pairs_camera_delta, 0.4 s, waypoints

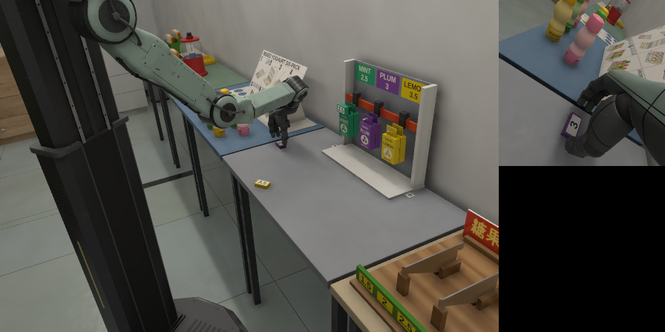R 122 -116 1578, 10 87 48, -35 -43 84, 64, tips 19 15 149, 31 98 150, 8 98 150, -13 49 80. Base. Camera 715, -10 -87 -48

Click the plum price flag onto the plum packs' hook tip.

position x=+2 y=+19 z=+11 rotation rx=+0.1 ry=+0.0 rz=-0.2 grip=-15 thumb thumb_x=+0 thumb_y=+7 thumb_z=+0 index index_x=+0 index_y=-9 index_z=+0 middle middle_x=+0 middle_y=-9 middle_z=+0 ring ring_x=+0 ring_y=+0 ring_z=+0 | base forward=+0 left=+0 turn_left=+0.0
